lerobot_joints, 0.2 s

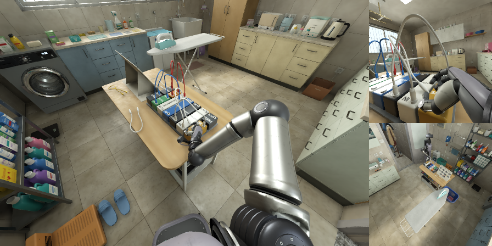R joints 110 40 28 126 0 92 19, 527 -181 868, 87 23 -44, 39 -87 31, 14, tips 15 21 91, 15 58 92, 6 37 62, -8 34 55. Torso joints 702. Base. Head -18 48. Camera 126 -26 1374, 64 -21 -74, -31 -95 0
{"j1.pos": 110.5, "j2.pos": 39.9, "j3.pos": 27.8, "j4.pos": 125.6, "j5.pos": -0.5, "j6.pos": 92.4, "j7.pos": 18.6, "grip.pos": 17, "thumb_x.pos": 14.5, "thumb_y.pos": 20.9, "thumb_z.pos": 90.7, "index_x.pos": 14.5, "index_y.pos": 57.6, "index_z.pos": 91.9, "middle_x.pos": 5.7, "middle_y.pos": 36.7, "middle_z.pos": 62.1, "ring_x.pos": -8.2, "ring_y.pos": 33.9, "ring_z.pos": 55.0, "t1.pos": 702.4, "forward.pos": 0.0, "left.pos": 0.0, "turn_left.pos": 0.0, "pan.pos": -18.0, "tilt.pos": 47.9}

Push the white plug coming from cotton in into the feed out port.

{"j1.pos": 112.9, "j2.pos": 42.7, "j3.pos": 25.0, "j4.pos": 130.2, "j5.pos": -2.6, "j6.pos": 94.2, "j7.pos": 18.5, "grip.pos": 11, "thumb_x.pos": 14.5, "thumb_y.pos": 23.9, "thumb_z.pos": 90.2, "index_x.pos": 14.5, "index_y.pos": 55.1, "index_z.pos": 91.4, "middle_x.pos": 5.7, "middle_y.pos": 36.1, "middle_z.pos": 61.7, "ring_x.pos": -8.2, "ring_y.pos": 34.0, "ring_z.pos": 54.8, "t1.pos": 702.4, "forward.pos": 0.0, "left.pos": 0.0, "turn_left.pos": 0.0, "pan.pos": -18.1, "tilt.pos": 47.9}
